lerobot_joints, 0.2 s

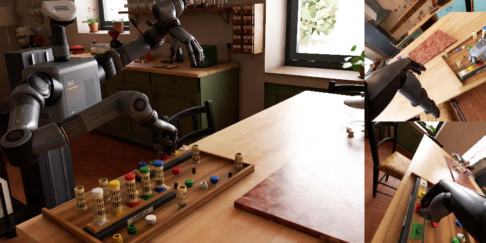R joints 37 60 -34 125 72 -68 5, 526 -113 68, 0 0 -100, 57 82 0, 12, tips 17 33 124, 25 61 125, 6 61 125, -14 43 57. L joints 90 85 -51 105 -84 83 -150, 504 161 335, 0 0 -100, -97 26 0, 96, tips 17 13 122, 29 -106 123, 6 -107 125, -18 -107 121. Torso joints 654. Camera 1048 -1195 549, -37 88 -30, 93 37 -4
{"right_j1.pos": 36.7, "right_j2.pos": 60.5, "right_j3.pos": -33.7, "right_j4.pos": 124.6, "right_j5.pos": 71.9, "right_j6.pos": -67.8, "right_j7.pos": 4.9, "right_grip.pos": 12, "right_thumb_x.pos": 16.7, "right_thumb_y.pos": 32.6, "right_thumb_z.pos": 123.5, "right_index_x.pos": 24.8, "right_index_y.pos": 61.2, "right_index_z.pos": 125.0, "right_middle_x.pos": 5.6, "right_middle_y.pos": 60.5, "right_middle_z.pos": 125.3, "right_ring_x.pos": -13.5, "right_ring_y.pos": 42.5, "right_ring_z.pos": 57.5, "left_j1.pos": 90.1, "left_j2.pos": 84.6, "left_j3.pos": -51.4, "left_j4.pos": 104.5, "left_j5.pos": -84.0, "left_j6.pos": 83.4, "left_j7.pos": -149.7, "left_grip.pos": 100, "left_thumb_x.pos": 16.9, "left_thumb_y.pos": 12.6, "left_thumb_z.pos": 122.0, "left_index_x.pos": 29.1, "left_index_y.pos": -106.0, "left_index_z.pos": 123.5, "left_middle_x.pos": 5.6, "left_middle_y.pos": -106.9, "left_middle_z.pos": 124.6, "left_ring_x.pos": -18.0, "left_ring_y.pos": -107.0, "left_ring_z.pos": 121.0, "t1.pos": 654.4}

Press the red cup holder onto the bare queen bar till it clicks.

{"right_j1.pos": 36.9, "right_j2.pos": 60.6, "right_j3.pos": -33.5, "right_j4.pos": 124.7, "right_j5.pos": 72.5, "right_j6.pos": -68.1, "right_j7.pos": 4.6, "right_grip.pos": 9, "right_thumb_x.pos": 16.6, "right_thumb_y.pos": 33.1, "right_thumb_z.pos": 123.0, "right_index_x.pos": 24.8, "right_index_y.pos": 60.6, "right_index_z.pos": 124.5, "right_middle_x.pos": 5.6, "right_middle_y.pos": 60.5, "right_middle_z.pos": 124.8, "right_ring_x.pos": -13.6, "right_ring_y.pos": 42.3, "right_ring_z.pos": 56.9, "left_j1.pos": 90.1, "left_j2.pos": 84.8, "left_j3.pos": -51.3, "left_j4.pos": 104.8, "left_j5.pos": -83.9, "left_j6.pos": 83.3, "left_j7.pos": -149.6, "left_grip.pos": 100, "left_thumb_x.pos": 16.8, "left_thumb_y.pos": 12.6, "left_thumb_z.pos": 122.0, "left_index_x.pos": 29.1, "left_index_y.pos": -106.0, "left_index_z.pos": 123.5, "left_middle_x.pos": 5.6, "left_middle_y.pos": -106.9, "left_middle_z.pos": 124.6, "left_ring_x.pos": -18.0, "left_ring_y.pos": -107.0, "left_ring_z.pos": 121.0, "t1.pos": 654.7}
